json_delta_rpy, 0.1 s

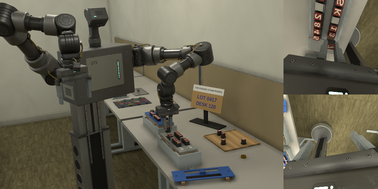R 421 -319 429, 0 0 -100, 0 -100 0, 110. L 348 215 135, 0 0 -100, -35 -94 0, 18. Base. Camera 1558 -853 750, -77 58 -26, 61 79 -6

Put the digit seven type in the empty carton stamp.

{"left": {"position": {"x": 0.2, "y": 0.2, "z": -3.6}, "rotation": {"roll": -0.1, "pitch": -0.2, "yaw": 0.2}, "grip": 0.09}}
